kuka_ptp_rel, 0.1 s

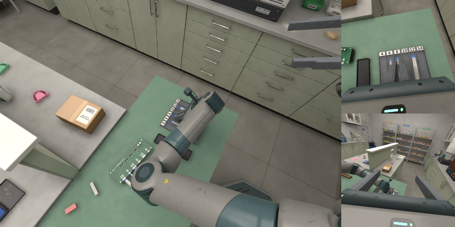R joints 51 11 -31 142 -131 88 23, 501 76 491, 47 84 -29, 88 -48 2, 128. L joints 39 44 -63 109 25 -96 -81, 594 340 28, 34 34 -87, 71 -71 0, 8. Torso joints 863. Camera 216 502 816, 45 -15 -88, -27 -96 3

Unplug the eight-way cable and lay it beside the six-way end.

L: PTP_REL {A1 0.07, A2 -0.02, A3 0.03, A4 -0.02, A5 0.15, A6 -0.11, A7 -0.04}
L: GRIP(18.2)
